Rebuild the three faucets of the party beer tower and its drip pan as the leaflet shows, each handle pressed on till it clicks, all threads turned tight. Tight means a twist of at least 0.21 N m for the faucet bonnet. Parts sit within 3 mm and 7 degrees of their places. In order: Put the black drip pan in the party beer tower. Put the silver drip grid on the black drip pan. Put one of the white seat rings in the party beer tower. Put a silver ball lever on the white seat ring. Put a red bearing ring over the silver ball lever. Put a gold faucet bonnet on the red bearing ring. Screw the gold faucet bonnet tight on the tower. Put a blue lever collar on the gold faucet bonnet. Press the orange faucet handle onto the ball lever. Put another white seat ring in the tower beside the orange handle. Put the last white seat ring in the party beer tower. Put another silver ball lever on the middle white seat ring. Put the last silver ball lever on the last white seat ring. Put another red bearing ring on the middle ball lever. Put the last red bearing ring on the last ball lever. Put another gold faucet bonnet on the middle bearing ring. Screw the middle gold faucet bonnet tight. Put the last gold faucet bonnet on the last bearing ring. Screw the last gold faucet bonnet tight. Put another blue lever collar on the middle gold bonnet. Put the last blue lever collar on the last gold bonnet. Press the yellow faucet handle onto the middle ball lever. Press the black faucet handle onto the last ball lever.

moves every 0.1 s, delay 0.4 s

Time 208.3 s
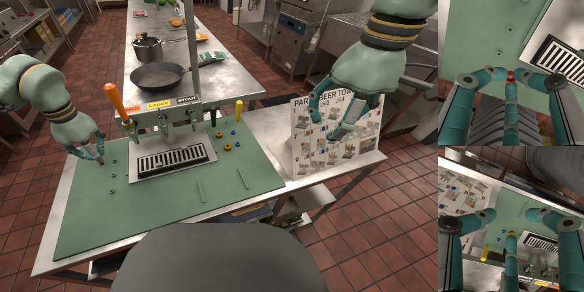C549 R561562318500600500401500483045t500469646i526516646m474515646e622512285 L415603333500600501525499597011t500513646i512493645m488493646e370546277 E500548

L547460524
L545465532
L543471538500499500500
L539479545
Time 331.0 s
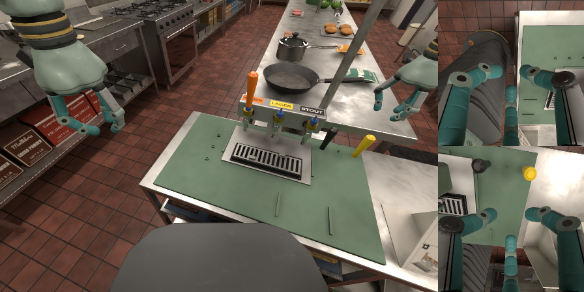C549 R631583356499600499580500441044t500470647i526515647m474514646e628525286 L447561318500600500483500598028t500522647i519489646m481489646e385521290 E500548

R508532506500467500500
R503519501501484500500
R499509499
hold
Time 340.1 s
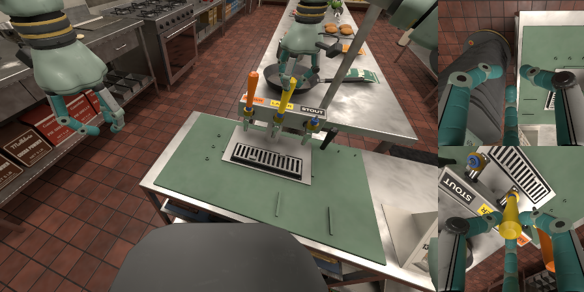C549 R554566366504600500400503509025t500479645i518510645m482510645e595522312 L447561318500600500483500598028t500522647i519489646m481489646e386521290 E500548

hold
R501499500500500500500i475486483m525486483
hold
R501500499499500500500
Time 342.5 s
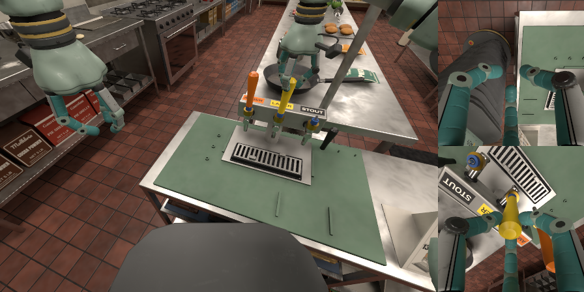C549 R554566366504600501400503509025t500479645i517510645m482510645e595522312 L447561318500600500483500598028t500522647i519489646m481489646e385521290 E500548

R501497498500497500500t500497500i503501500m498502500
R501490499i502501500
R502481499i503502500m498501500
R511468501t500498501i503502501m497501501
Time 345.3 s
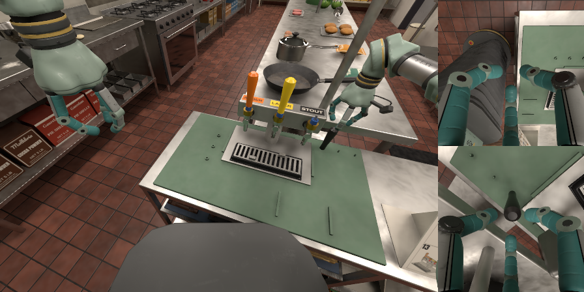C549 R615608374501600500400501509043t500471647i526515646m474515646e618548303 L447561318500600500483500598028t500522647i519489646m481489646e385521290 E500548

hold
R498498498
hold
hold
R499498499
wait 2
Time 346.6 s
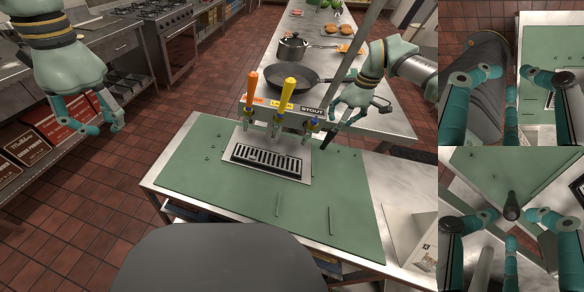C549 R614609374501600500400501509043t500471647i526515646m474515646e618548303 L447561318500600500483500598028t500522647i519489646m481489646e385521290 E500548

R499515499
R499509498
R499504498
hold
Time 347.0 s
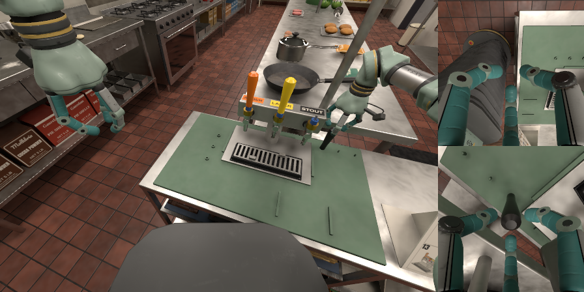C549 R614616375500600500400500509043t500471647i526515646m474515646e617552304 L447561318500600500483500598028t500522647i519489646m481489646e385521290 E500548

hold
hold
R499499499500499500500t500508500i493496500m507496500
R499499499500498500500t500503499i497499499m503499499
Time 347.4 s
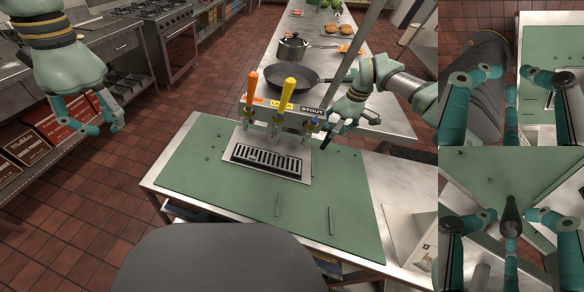C549 R614620375500600500400500509043t500471647i526515646m474515646e617554304 L447561318500600500483500598028t500522647i519489646m481489646e385521290 E500548

R499499499500497500500t500510496i487493495m513493495
R500498498t500505500i496498500m504498500
R500498498500497500500t500502501i499499501m501499501
R500498498500497500500t500503499i495497498m505497498
R499499498500497500500t500512493i483490490m517490490
R499497499500497499500t500521488i473484482m527484482
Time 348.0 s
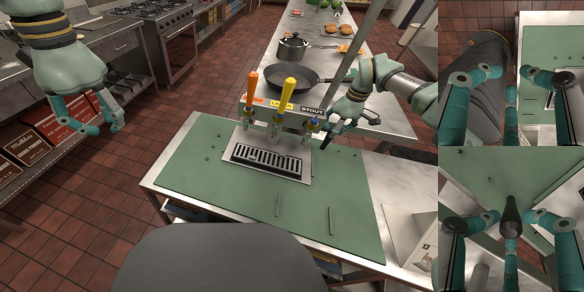C549 R614620375500600500400500507032t500476645i520512645m480512645e617554304 L447561318500600500483500598028t500522647i519489646m481489646e385521290 E500548

R499489499
R499476498500499500500i475486484
R497458496500501500500t500519490m525486484
R494443493
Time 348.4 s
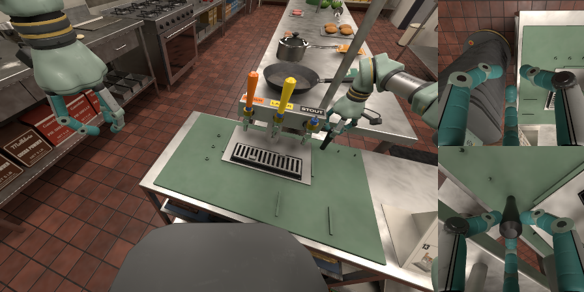C549 R614620375500600500400500504027t500478645i519511645m481511645e617554304 L447561318500600500483500598028t500522647i519489646m481489646e385521290 E500548

R490433490500502500500
R486431487
R482432485500502500500
R479433485
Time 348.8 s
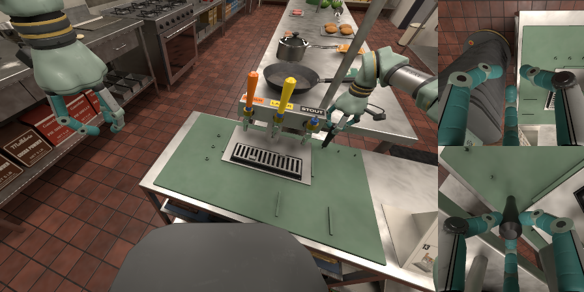C549 R614614374500600499400500502025t500479645i518510644m482510644e618551303 L447561318500600500483500598028t500522647i519489646m481489646e385521290 E500548

R476435484500502500500
R473436483
R470438482500502500500
R466440481
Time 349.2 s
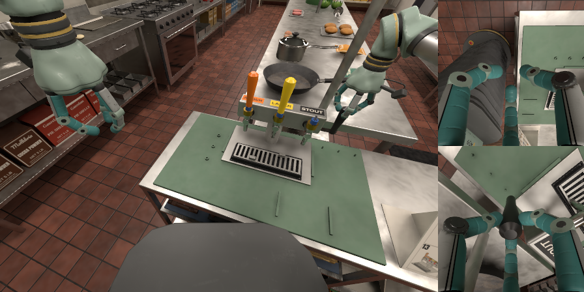C549 R610591371500600500400500504025t500479645i518510644m482511644e619538301 L447561318500600500483500598028t500522647i519489646m481489646e385521290 E500548

R459445481499502500500
R454453480
R451472482
R454492484500501500500
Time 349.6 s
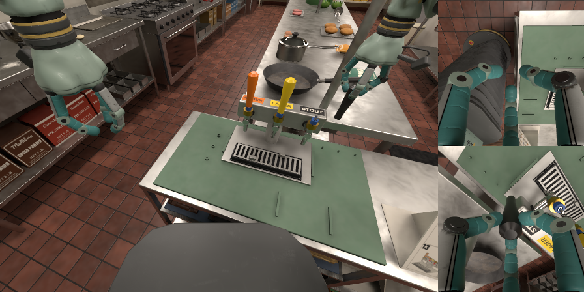C549 R601570366500600500400500506025t500479645i518510644m482511644e617525298 L447561318500600500483500598028t500522647i519489646m481489646e385521290 E500548

R468509490
R484515494
R496511498
R500505498
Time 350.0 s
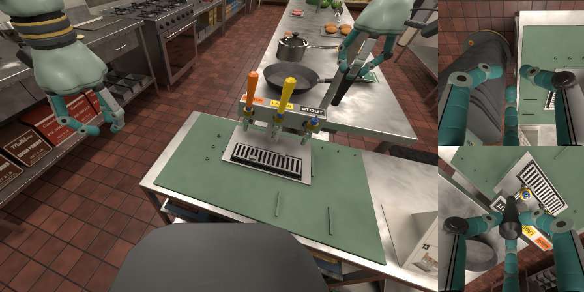C549 R587553360501600500400501508025t500479645i518510644m482511644e612515297 L447561318500600500483500598028t500522647i519489646m481489646e385521290 E500548

hold
hold
Ri475488484
R500499499
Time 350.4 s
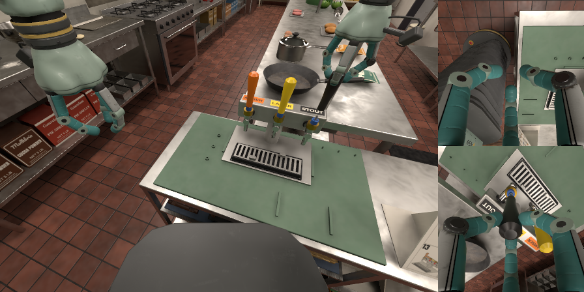C549 R578557357501600500400501509025t500479645i518510644m482511644e612518299 L447561318500600500483500598028t500522647i519489646m481489646e386521290 E500548

R500501499
R500503499
R500505499
R500506499
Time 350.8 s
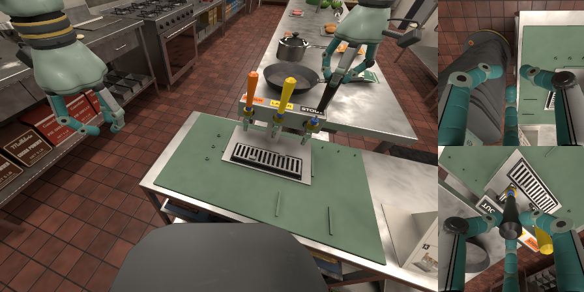C549 R578557357501600500400501509025t500479645i518510644m482511644e612518299 L447561318500600500483500598028t500522647i519489646m481489646e385521290 E500548

R499506499
R499506498
R500505498
R500505498
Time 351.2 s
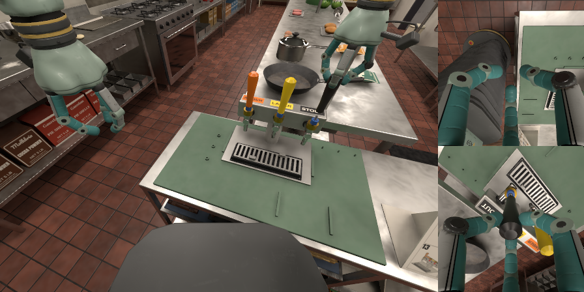C549 R578559357500600500400501509025t500479644i517510644m482511644e613519299 L447561318500600500483500598028t500522647i519489646m481489646e385521290 E500548

R500505499
R500506499
R500506499
R500506499
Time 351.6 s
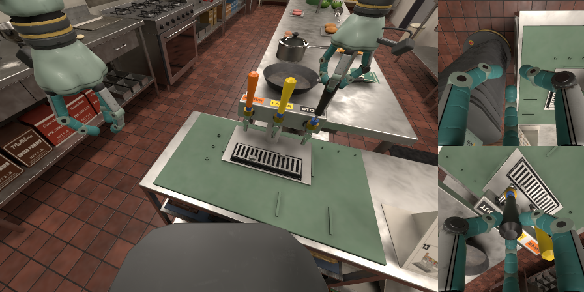C549 R578561357501600500400501509025t500479644i517510644m482511644e613521299 L447561318500600500483500598028t500522647i519489646m481489646e385521290 E500548

R500505498
R500505498
R500505498
R500506499
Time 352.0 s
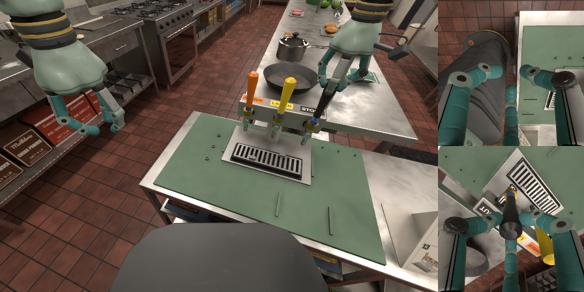C549 R578564358501600500400501509025t500479644i517510644m482511644e614522299 L447561318500600500483500598028t500522647i519489646m481489646e385521290 E500548

R500506499
R500508499
R500510499
R500511499
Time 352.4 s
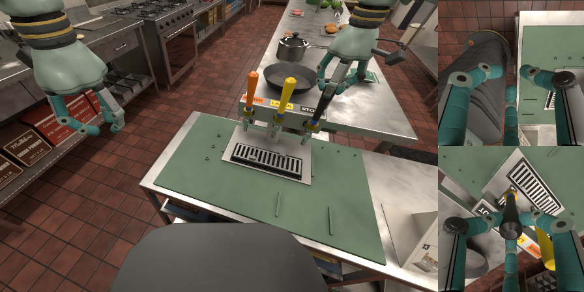C549 R578566357501600500400501509025t500479644i517510644m482511644e615524299 L447561318500600500483500598028t500522647i519489646m481489646e385521290 E500548

R501511499
Ri476486485
R501499500500500500500
R501499500499500500500
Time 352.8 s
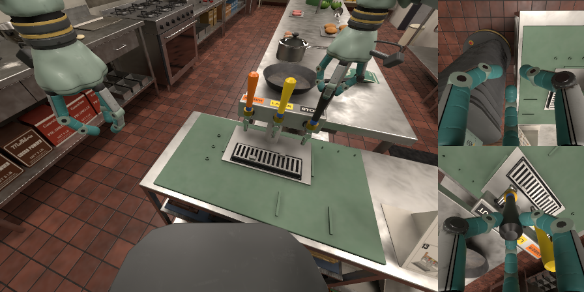C549 R578566358500600501400500509025t500480644i517511644m482511644e615524300 L447561318500600500483500598028t500522647i519489646m481489646e386521291 E500548

hold
hold
hold
hold
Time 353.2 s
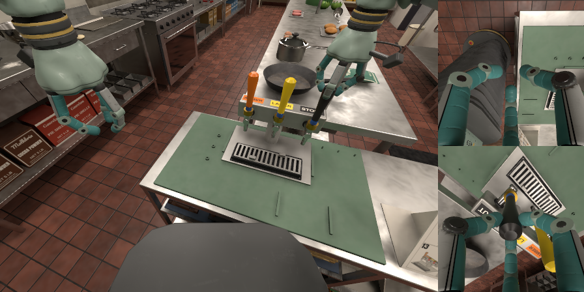C549 R579566358501600501400501509025t500479644i517510644m482510644e615524300 L447561318500600500483500598028t500522647i519489646m481489646e386521291 E500548

R499499498
R499498498499500500500
R499497498
R499496499
hold
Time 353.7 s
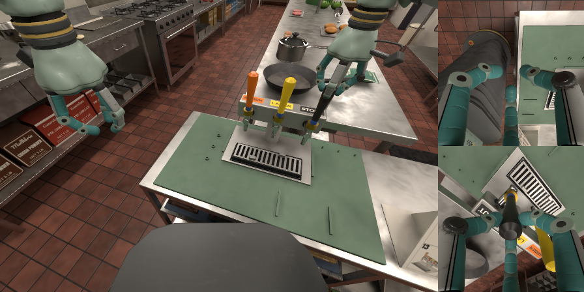C549 R579566358500600500400500509025t500479644i518510644m482510644e615524300 L447561318500600500483500598028t500522647i519489646m481489646e385521291 E500548

hold
R499496498
hold
hold
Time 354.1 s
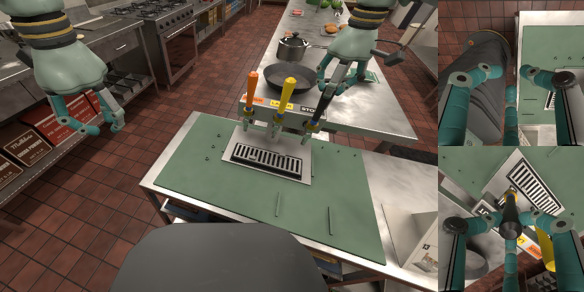C549 R578566357500600499400500509025t500479644i518510644m482510644e614524299 L447561318500600500483500598028t500522647i519489646m481489646e385521290 E500548

R499498498
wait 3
R499497499500499500500t500512495i484491492m515491492
R499496499500498500500t500502499i497498499m503498499
R499496498500497499500t500499500i501501500m499501500
R499497498500497499500t500498500i502501500m498501500
R500498499500497500500t500497500i503502500m498502500
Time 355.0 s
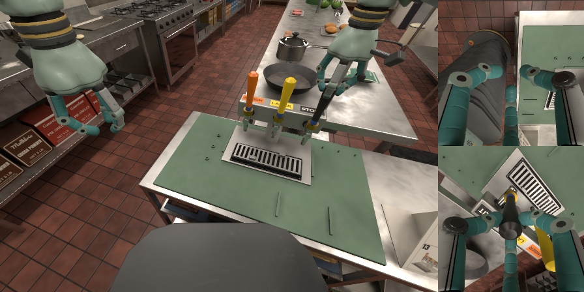C549 R578566357500600499400500509025t500479644i518510644m482510644e615524299 L447561318500600500483500598028t500522647i519489646m481489646e385521290 E500548

R500497499
R500490499
R500481497t500499500i503502500m497502500
R497468493t500498501i503502501m496502501
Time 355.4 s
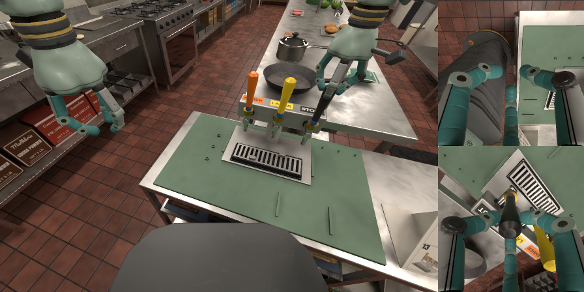C549 R578566357501600499400501506031t500476645i519511645m480511645e614523299 L447561318500600500483500598028t500522647i519489646m481489646e385521290 E500548

R494460486t500497501i504502501m496502501
R487465472500498500500t500497501i503502501m497502501
R482478458500495500500
R479495448500492500500t500498501
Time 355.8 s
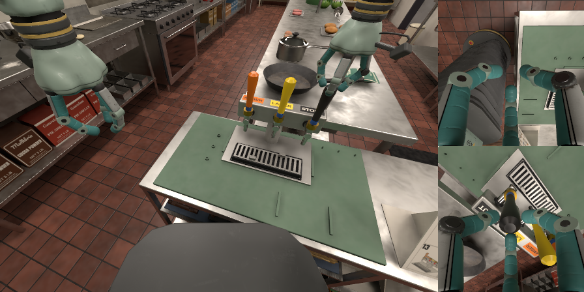C549 R578562357500600499400500505036t500474645i522513645m478513645e614522299 L447561318500600500483500598028t500522647i519489646m481489646e385521290 E500548

R478505446500490500500
R478512446500490500500t500499500
R478516447500490500500
R480518450499490500500
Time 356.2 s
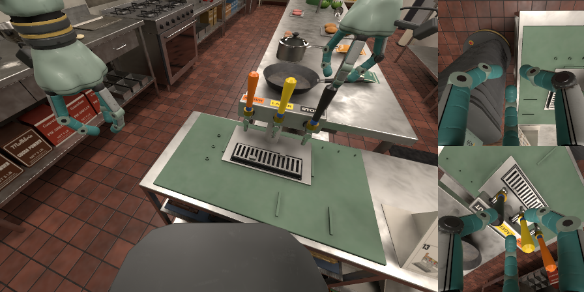C549 R574552348500600499400500501043t500471646i525515646m474515646e614515295 L447561318500600500483500598028t500522647i519489646m481489646e386521290 E500548

R482518455499491501500
R486515465499494501500
R490511476
R495505487
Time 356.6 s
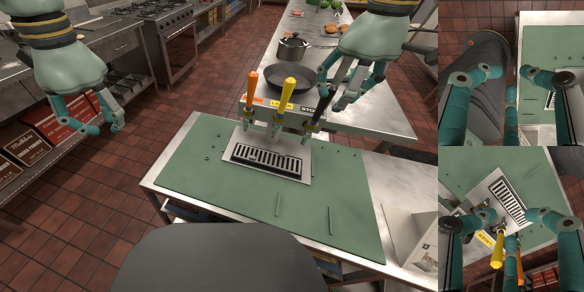C549 R566556330501600501401501489044t500470646i526515646m474515646e620518291 L447561318500600500483500598028t500522647i519489646m481489646e385521290 E500548

R498502494
hold
hold
hold
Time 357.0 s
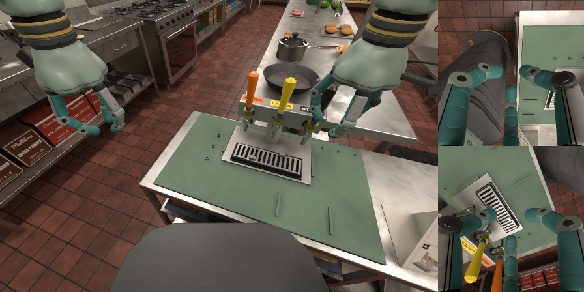C549 R562561319501600500402501483044t500469646i526515646m474515646e623522291 L447561318500600500483500598028t500522647i519489646m481489646e385521291 E500548

hold
hold
hold
hold
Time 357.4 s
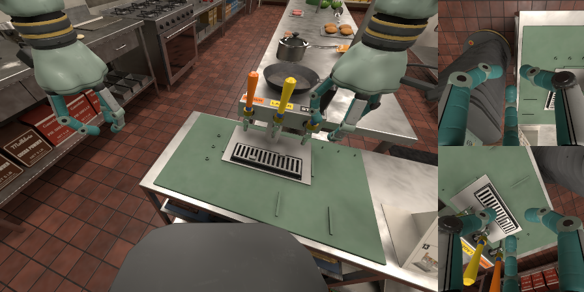C549 R562562318500600500402500483044t500469646i526515646m474515646e623523291 L447561318500600500483500598028t500522647i519489646m481489646e385521290 E500548

hold
hold
hold
hold
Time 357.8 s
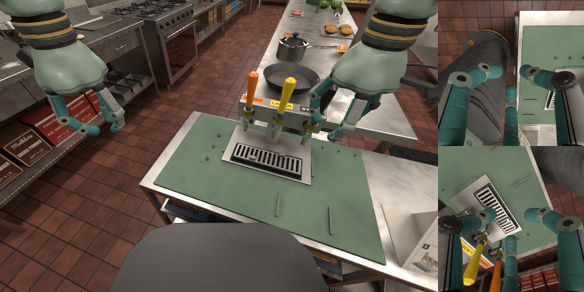C549 R562562318500600500402500483044t500469646i526515646m474515646e623523291 L447561318500600500483500598028t500522647i519489646m481489646e385521290 E500548

done
